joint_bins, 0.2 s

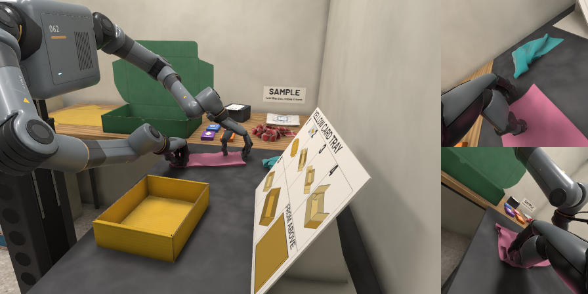R joints 34 37 -86 106 -3 -18 47, 381 125 17, 12 35 -93, 32 87 37, 0, tips 17 44 122, 24 52 125, 6 49 124, -13 48 121. L joints 31 56 -61 104 19 -63 80, 577 218 31, -3 -1 -100, -97 -23 3, 57, tips 17 -10 123, 27 -84 125, 6 -83 124, -16 -84 121. Torso joints 704. Base. Camera 680 -813 444, -14 92 -35, 99 16 1

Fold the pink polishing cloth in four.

128 128 128 128 128 128 128 0 128 128 128 128 128 128 128 128 128 128 128 128 127 126 127 124 123 130 129 151 128 128 128 128 128 128 128 128 128 128 128 128 128 128 128 128
